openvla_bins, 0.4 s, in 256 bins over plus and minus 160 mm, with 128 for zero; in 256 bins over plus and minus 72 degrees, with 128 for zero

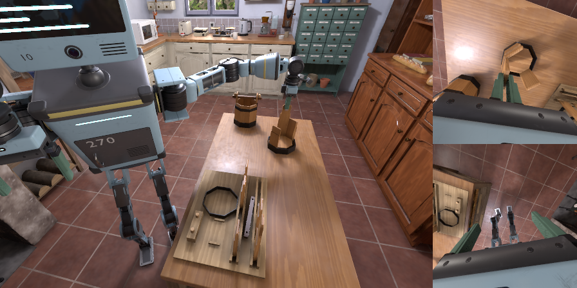R -391 82 442, 2 80 61, -94 22 -26, 110. L 370 -198 1061, 2 80 60, -18 60 -78, 8. Base. Camera 1510, -2 -79 -61

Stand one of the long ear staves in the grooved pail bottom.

128 128 128 128 128 128 255 128 143 138 128 128 128 1 128 128 128
